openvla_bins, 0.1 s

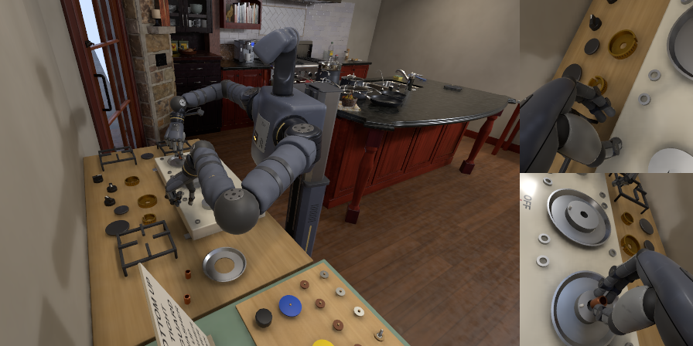R -361 -88 1209, -5 87 50, 1 50 -87, 6, tips 15 34 124, 24 55 126, 5 55 125, -10 43 56, -22 41 51. L -262 99 923, 6 87 49, 99 0 -12, 28, tips 15 -25 124, 23 -68 125, 6 -68 125, -10 -41 65, -22 -39 59. Base. Camera 645, 5 -86 -50

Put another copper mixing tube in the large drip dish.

128 128 128 128 128 128 0 128 128 128 128 128 128 128 128 128 128 128 128 128 128 128 132 138 113 129 117 124 74 128 128 128 128 128 128 128 128 128 128 128 128 128 128 128 128 128 128
